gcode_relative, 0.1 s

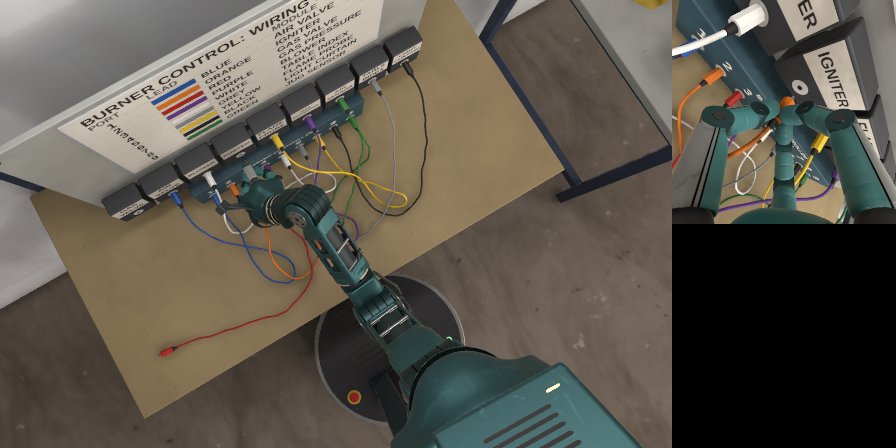R 578 93 185, 77 1 -63, 32 -87 38, 6, tips 0 -14 152, 4 2 147, -13 8 152. Base. Camera 269 62 1281, 11 -6 -99, -51 -86 0

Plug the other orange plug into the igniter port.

G91 G1 X0.4 Y0.2 Z-0.1 A0.0 B0.0 C0.0 S0.0
M100 (thumb) 0.0 -2.2 0.9
M100 (index) 2.4 1.4 1.4
M100 (middle) -2.5 1.0 1.5
